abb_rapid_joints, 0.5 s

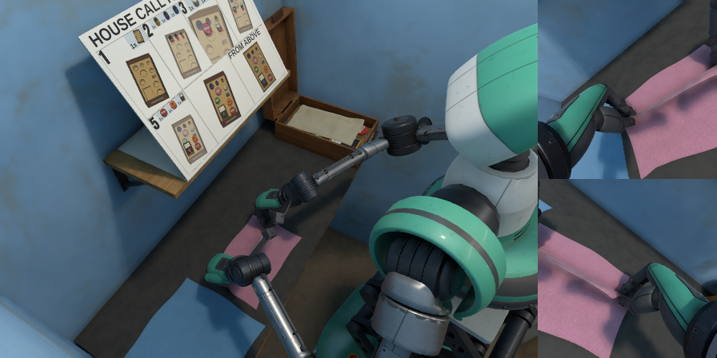R joints 63 2 -83 86 23 -76 72, 461 165 29, -5 5 -100, 97 23 -3, 0, tips 16 36 125, 24 51 126, 7 51 125, -10 42 56, -22 42 51. L joints -17 46 12 125 32 -66 33, 413 357 30, -2 -6 -100, -97 -22 3, 0, tips 15 -38 126, 24 -50 126, 6 -52 126, -10 -42 56, -22 -42 51. Torso joints 235. Base. Camera 33 573 912, 47 -46 -76, -72 -69 -3
T_ROB_R: MoveAbsJ [63.3,2.3,-82.6,85.7,23.5,-76.3,71.6], vmax, fine, tool0;
T_ROB_R: g_MoveTo 0.0;
T_ROB_R: Set_thumb [16.2,36.4,125.2];
T_ROB_R: Set_index [24.4,51.1,125.8];
T_ROB_R: Set_middle [6.7,51.5,125.4];
T_ROB_R: Set_ring [-9.9,42.1,56.2];
T_ROB_R: Set_little [-21.9,41.7,50.7];
T_ROB_L: MoveAbsJ [-17.1,46.1,12.4,125.0,31.7,-66.2,33.4], vmax, fine, tool0;
T_ROB_L: g_MoveTo 0.0;
T_ROB_L: Set_thumb [14.6,-37.9,125.7];
T_ROB_L: Set_index [23.8,-50.0,125.5];
T_ROB_L: Set_middle [6.1,-51.8,126.0];
T_ROB_L: Set_ring [-10.3,-41.8,56.4];
T_ROB_L: Set_little [-21.8,-42.0,51.3];
Set_torso [234.8];
Set_base [0.0,0.0,0.0];

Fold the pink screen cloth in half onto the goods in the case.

T_ROB_R: MoveAbsJ [65.1,2.2,-80.3,87.6,25.3,-79.5,70.3], vmax, fine, tool0;
T_ROB_R: Set_thumb [16.9,57.0,117.6];
T_ROB_R: Set_index [21.3,41.2,121.9];
T_ROB_R: Set_middle [5.5,43.0,120.9];
T_ROB_R: Set_ring [-10.0,42.7,55.6];
T_ROB_R: Set_little [-21.5,41.5,51.0];
T_ROB_L: MoveAbsJ [-15.9,47.7,15.0,127.4,34.7,-70.3,33.6], vmax, fine, tool0;
T_ROB_L: Set_thumb [17.2,-61.5,116.8];
T_ROB_L: Set_index [20.7,-39.6,121.4];
T_ROB_L: Set_middle [5.3,-42.1,120.9];
T_ROB_L: Set_ring [-10.2,-43.1,55.6];
T_ROB_L: Set_little [-21.2,-41.2,51.9];
Set_base [0.1,0.1,0.0];
